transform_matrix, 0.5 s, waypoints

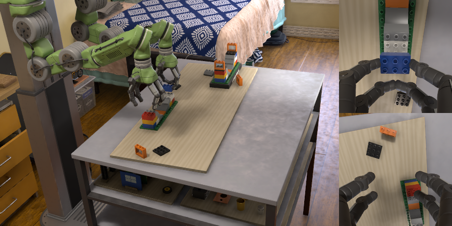R 550 -187 181, 0 0 -100, -100 7 0, 66, tips 19 -41 147, 18 41 147, -18 40 146, -18 -41 146. L 475 141 97, 0 1 -100, -100 -9 0, 40, tips 19 27 146, 18 -29 146, -18 -4 139, -18 5 139. Base. Camera 1294 -1436 923, -41 78 -48, 90 43 -7
right matrix: -0.069 -0.998 0.002 0.550 -0.998 0.069 0.002 -0.187 -0.002 -0.002 -1.000 0.181; gripper: 0.066; thumb: 0.019 -0.041 0.147; index: 0.018 0.041 0.147; middle: -0.018 0.040 0.146; ring: -0.018 -0.041 0.146
left matrix: 0.094 -0.996 -0.001 0.475 -0.996 -0.094 0.007 0.141 -0.007 0.000 -1.000 0.097; gripper: 0.040; thumb: 0.019 0.027 0.146; index: 0.018 -0.029 0.146; middle: -0.018 -0.004 0.139; ring: -0.018 0.005 0.139
base: 0.000 0.000 0.000

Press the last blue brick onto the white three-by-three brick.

right matrix: -0.059 -0.998 0.004 0.550 -0.998 0.059 0.001 -0.186 -0.001 -0.004 -1.000 0.181; index: 0.018 0.040 0.147; middle: -0.018 0.041 0.146; ring: -0.018 -0.040 0.147
left matrix: 0.092 -0.996 -0.001 0.475 -0.996 -0.092 0.001 0.140 -0.001 0.001 -1.000 0.094; gripper: 0.026; thumb: 0.019 -0.011 0.127; index: 0.018 0.024 0.116; middle: -0.018 0.020 0.123; ring: -0.018 -0.020 0.123
